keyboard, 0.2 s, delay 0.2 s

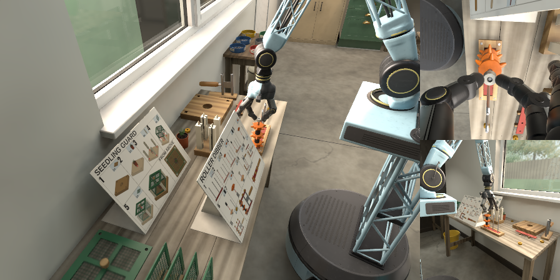R 201 688 1045, 0 100 0, -94 0 34, 17, tips 0 -22 176, 30 99 175, 0 19 178, -30 99 175. Camera 877, -2 61 79, 100 3 0

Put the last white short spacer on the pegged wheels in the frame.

> f5 x15
